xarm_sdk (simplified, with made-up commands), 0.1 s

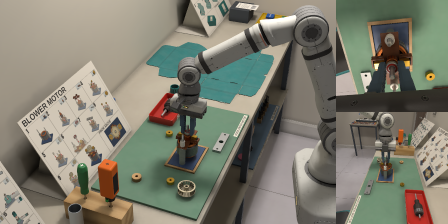R 548 40 125, 0 0 -100, 97 -26 0, 20. Camera 421 1345 1067, 12 -82 -55, -99 -14 0
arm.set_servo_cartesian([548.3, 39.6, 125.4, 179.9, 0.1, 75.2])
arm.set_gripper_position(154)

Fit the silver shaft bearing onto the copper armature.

arm.set_servo_cartesian([548.4, 39.7, 121.2, 179.9, 0.1, 75.2])
arm.set_gripper_position(1)
